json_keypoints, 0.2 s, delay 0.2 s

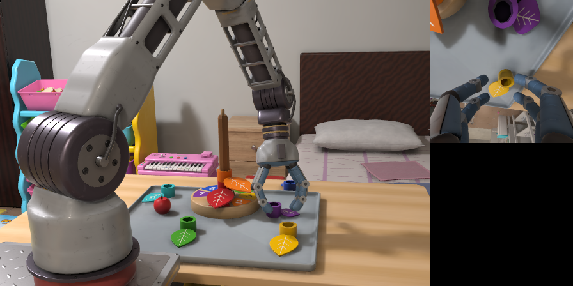R 681 -275 72, -32 -10 -94, 30 -95 0, 44, tips 18 -30 146, 18 30 146, -18 30 146, -18 -30 146. Base. Camera -424 -379 504, 94 21 -25, 21 -98 -3
{"arm": {"points": [719.2, -262.8, 185.7, 671.5, -244.7, 72.5, 690.9, -305.3, 72.5], "thumb": [18.4, -29.7, 146.5], "index": [18.4, 30.0, 146.4], "middle": [-18.4, 29.6, 146.2], "ring": [-18.4, -30.0, 146.3]}, "base": [0.0, 0.0, 0.000]}

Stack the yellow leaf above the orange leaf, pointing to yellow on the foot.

{"arm": {"points": [723.3, -274.7, 184.0, 676.2, -256.6, 70.5, 695.1, -317.8, 71.0], "thumb": [18.4, -29.8, 146.4], "index": [18.4, 30.4, 146.3], "middle": [-18.4, 29.8, 146.2], "ring": [-18.4, -29.6, 146.3]}, "base": [0.0, -0.1, 0.000]}
